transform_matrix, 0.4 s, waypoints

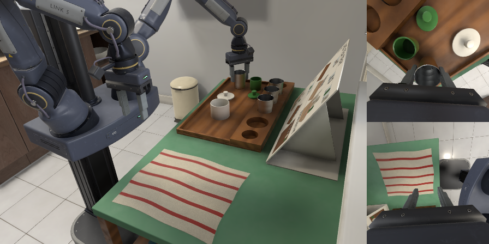R 381 -147 219, 0 0 -100, -100 -8 0, 49. L 375 511 57, 0 0 -100, -65 -76 -1, 56. Base. Camera 889 -600 571, -53 68 -51, 82 56 -10
right matrix: 0.080 -0.997 -0.004 0.381 -0.997 -0.080 -0.004 -0.147 0.003 0.004 -1.000 0.219; gripper: 0.049
left matrix: 0.761 -0.649 0.003 0.375 -0.649 -0.761 0.004 0.511 0.000 -0.005 -1.000 0.057; gripper: 0.056
base: 0.000 0.000 0.000

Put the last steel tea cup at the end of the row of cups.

right matrix: 0.080 -0.997 -0.004 0.381 -0.997 -0.080 -0.003 -0.147 0.002 0.004 -1.000 0.219
left matrix: 0.761 -0.649 0.002 0.379 -0.649 -0.761 0.003 0.511 0.000 -0.003 -1.000 0.100; gripper: 0.046
